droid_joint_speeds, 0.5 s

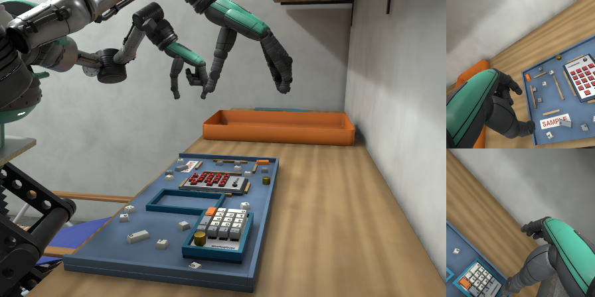R joints 88 48 -57 104 -120 92 -134, 565 -189 280, 0 0 -100, 100 0 0, 96, tips 15 -12 123, 21 106 124, 4 106 125, -13 107 122, -28 104 102. L joints 61 60 -39 131 57 -94 52, 459 197 216, -1 0 -100, -100 4 1, 35, tips 15 -11 125, 16 -80 126, 6 -44 74, -10 -40 66, -21 -39 60. Torso joints 235. Base. Camera 498 -825 347, 4 96 -27, 100 -5 -1

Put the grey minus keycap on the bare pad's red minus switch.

[0.00, 0.00, 0.00, 0.00, 0.00, 0.00, 0.00, 0.00, 0.000, 0.000, 0.000, 0.000, 0.000, 0.000, 0.000, 0.000, 0.000, 0.000, 0.000, 0.000, 0.000, 0.000, 0.000, -0.15, -0.08, -0.12, -0.36, -0.15, 0.42, -0.38, 0.88, 0.000, -0.022, -0.004, 0.000, 0.030, -0.003, 0.000, 0.000, 0.000, 0.000, 0.000, 0.000, 0.000, 0.000, 0.000, 0.000, 0.000, 0.000, 0.000]
